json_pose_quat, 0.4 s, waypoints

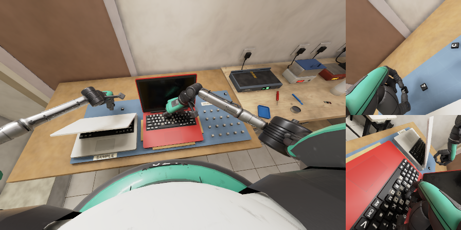R 427 -59 886, 13 -11 -99, -1 99 -11, 27, tips 16 17 107, 17 75 106, 6 43 74, -9 40 66, -21 39 59. L 519 293 911, -1 13 -99, -100 -10 0, 5, tips 18 -33 106, 19 -60 108, 7 -44 65, -10 -42 57, -22 -41 52. Base. Head -7 58. Camera 71 -8 1465, 53 -6 -85, -11 -99 0
{"right": {"position": [0.427, -0.059, 0.886], "rotation": [0.064, -0.010, 0.996, -0.057], "gripper": 0.027, "thumb": [0.016, 0.017, 0.107], "index": [0.017, 0.075, 0.106], "middle": [0.006, 0.043, 0.074], "ring": [-0.009, 0.040, 0.066], "little": [-0.021, 0.039, 0.059]}, "left": {"position": [0.519, 0.293, 0.911], "rotation": [0.045, -0.739, 0.671, 0.047], "gripper": 0.005, "thumb": [0.018, -0.033, 0.106], "index": [0.019, -0.060, 0.108], "middle": [0.007, -0.044, 0.065], "ring": [-0.010, -0.042, 0.057], "little": [-0.022, -0.041, 0.052]}, "base": [0.000, 0.000, 0.000], "head": [-0.114, 1.004]}

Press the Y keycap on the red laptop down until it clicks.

{"right": {"position": [0.427, -0.060, 0.871], "rotation": [0.063, -0.011, 0.996, -0.060], "gripper": 0.028, "index": [0.016, 0.078, 0.109], "ring": [-0.010, 0.040, 0.066]}, "left": {"position": [0.492, 0.250, 0.935], "rotation": [0.049, -0.626, 0.777, 0.041], "gripper": 0.000, "thumb": [0.018, -0.036, 0.105], "index": [0.019, -0.057, 0.106], "ring": [-0.010, -0.041, 0.058], "little": [-0.021, -0.041, 0.052]}, "head": [-0.113, 1.003]}
